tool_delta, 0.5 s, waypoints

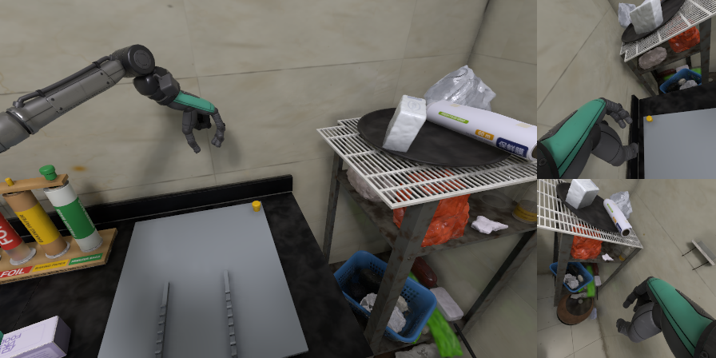R 425 228 105, 0 100 0, 55 0 84, 11, tips 14 28 124, 15 65 125, 7 44 74, -10 41 66, -22 39 60. L -157 279 564, 0 100 0, -77 0 -64, 35, tips 15 -22 124, 24 -72 125, 6 -72 125, -10 -41 66, -21 -39 60. Base. Head 25 30. Camera 1359, -2 56 83, 100 4 0

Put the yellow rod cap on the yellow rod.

R500500500500500500501t499500500i500500501m500500500r500500499l500500500 L529430592500501476501t500500500i500500500m500500500r500500500l500500500 B500500500
